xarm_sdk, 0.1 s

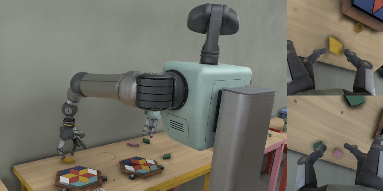R 586 -301 110, 0 0 -100, -50 87 0, 46, tips 0 -33 145, 23 100 131, 0 31 147, -23 101 131. L 675 190 43, -1 0 -100, -29 96 1, 46, tips 0 33 145, 23 -102 129, 0 -31 147, -23 -102 129. Base. Camera -505 818 646, 72 -67 -20, -67 -74 10
right.set_servo_cartesian([586.0, -301.1, 109.5, -179.9, 0.1, -150.2])
right.set_gripper_position(312)
right.move_thumb(0.0, -32.8, 144.9)
right.move_index(23.0, 100.5, 131.1)
right.move_middle(0.0, 31.2, 146.8)
right.move_ring(-23.0, 101.0, 130.7)
left.set_servo_cartesian([674.8, 190.3, 43.3, 179.7, -0.5, -163.0])
left.set_gripper_position(309)
left.move_thumb(0.0, 32.6, 144.9)
left.move_index(23.0, -102.5, 129.2)
left.move_middle(0.0, -31.0, 146.7)
left.move_ring(-23.0, -102.3, 129.2)
base.move(0.0, 0.0, 0.0)

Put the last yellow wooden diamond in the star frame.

right.set_servo_cartesian([586.2, -301.2, 109.3, -179.9, 0.1, -150.2])
right.set_gripper_position(315)
right.move_index(23.0, 103.1, 128.6)
right.move_middle(0.0, 31.0, 146.8)
right.move_ring(-23.0, 103.4, 129.1)
left.set_servo_cartesian([673.1, 190.9, 26.5, 180.0, -0.2, -162.5])
left.set_gripper_position(253)
left.move_thumb(0.0, 29.5, 144.9)
left.move_index(23.0, -103.5, 129.2)
left.move_middle(0.0, -28.0, 146.8)
left.move_ring(-23.0, -103.3, 129.2)
base.move(0.0, -0.1, 0.0)
